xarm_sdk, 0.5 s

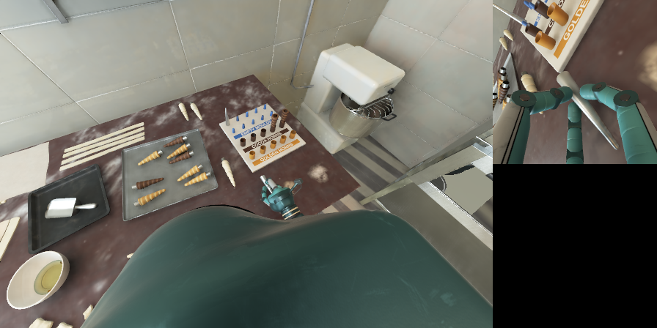R 282 -239 830, 81 -8 -58, -59 -6 -81, 14, tips 0 -12 150, 14 8 151, -14 8 151. Base. Camera 89 -31 1472, 44 -24 -86, -48 -88 0
arm.set_servo_cartesian([282.2, -239.4, 830.5, -125.8, -5.4, -92.0])
arm.set_gripper_position(80)
arm.move_thumb(0.0, -12.5, 149.8)
arm.move_index(14.5, 8.4, 151.3)
arm.move_middle(-14.3, 8.2, 151.1)
base.move(0.0, 0.0, 0.0)

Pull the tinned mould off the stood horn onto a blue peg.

arm.set_servo_cartesian([310.1, -286.0, 853.6, -137.7, -21.0, -81.5])
arm.set_gripper_position(0)
arm.move_thumb(0.0, -12.4, 149.8)
arm.move_index(8.4, 4.9, 148.4)
arm.move_middle(-8.3, 4.8, 148.2)
base.move(-0.1, 0.0, 0.0)
